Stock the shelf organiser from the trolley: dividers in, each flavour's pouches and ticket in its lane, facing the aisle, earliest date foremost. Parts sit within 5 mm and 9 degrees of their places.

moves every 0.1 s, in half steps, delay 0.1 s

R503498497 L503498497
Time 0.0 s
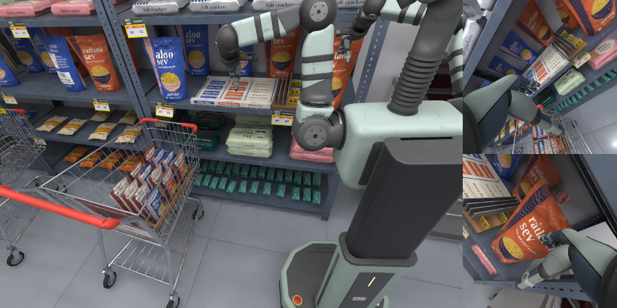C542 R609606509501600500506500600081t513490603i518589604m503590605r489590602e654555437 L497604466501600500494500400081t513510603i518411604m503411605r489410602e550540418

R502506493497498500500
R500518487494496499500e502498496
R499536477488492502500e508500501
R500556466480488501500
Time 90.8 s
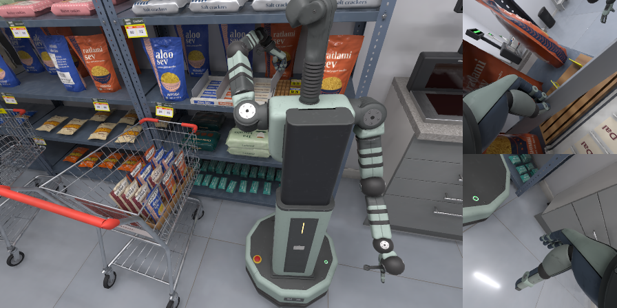C542 R641786367511597480537515592081t513490603i518589604m503590605r489590602e624698413 L549641575505600502403504524000t512468604i520456606m505455605r492465548e498596514

L476540515500502497500t502490496i499506497
L491548505
L500542497503500500500t500491497
L500528497
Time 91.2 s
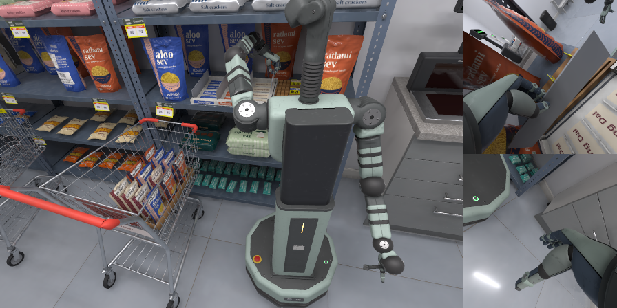C542 R641786367511597480537515592081t513490603i518589604m503590605r489590602e624698413 L545650578507600502403506525000t513467603i520455605m505455605r492464547e496600516

hold
L500502500
hold
L500498497
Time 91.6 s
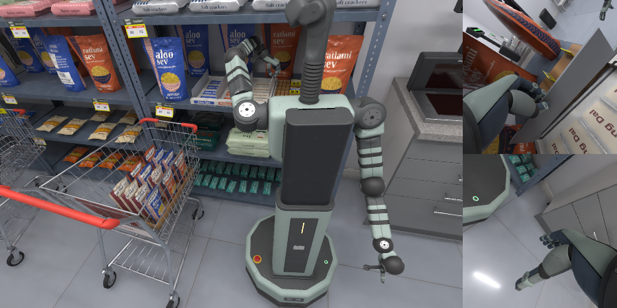C542 R641786367511597480537515592081t513490603i518589604m503590605r489590602e624698413 L545653578507600503403506525000t513467604i520455605m505455605r492464547e496601516

hold
hold
L500500497502500499500
L500500497503500497500
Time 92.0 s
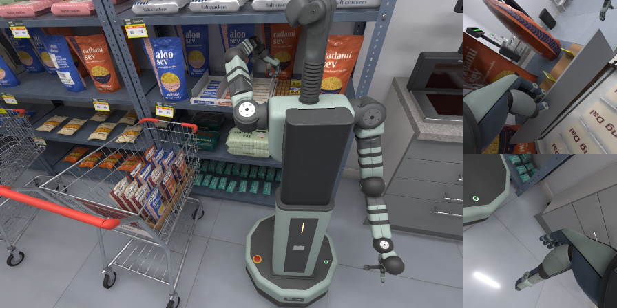C542 R641786367511597480537515592081t513490603i518589604m503590605r489590602e624698413 L545653578507600503403506525000t513467604i520455605m505455605r492464547e496600516

L497502497503500495500
L496502495503500495500
L496504495505500493500
L498504494506500495500
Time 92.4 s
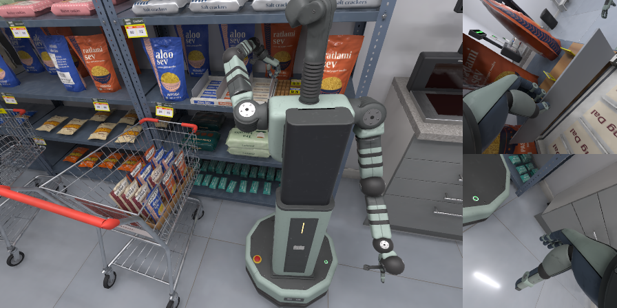C542 R641786367511597480537515592081t513490603i518589604m503590605r489590602e624698413 L545654577510599505404509525000t513467604i520455605m505455605r492464547e493600515

L498504494506500495500
L496502495505500493500
L497502497
L499502496503500497500
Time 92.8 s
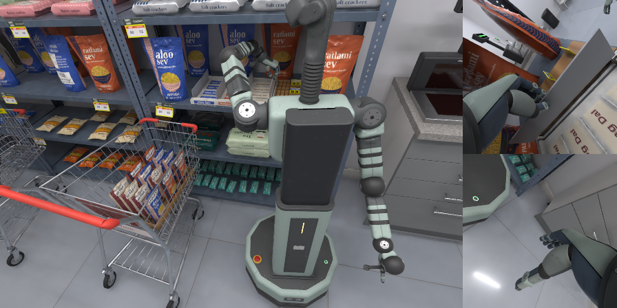C542 R641786367511597480537515592081t513490603i518589604m503590605r489590602e624698413 L545655577515599509404512525000t513467604i520455605m505455605r492464547e491599515

L500502497
L499498498
hold
hold
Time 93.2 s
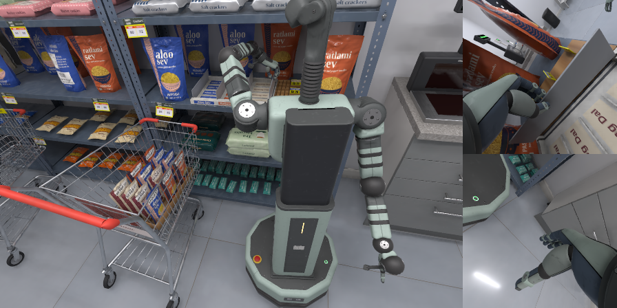C542 R641786367511597480537515592081t513490603i518589604m503590605r489590602e624698413 L545655577515598510404512525000t513467604i520455605m505455605r492464547e490599514

L499500498
L499504498
L500506497
L500506497
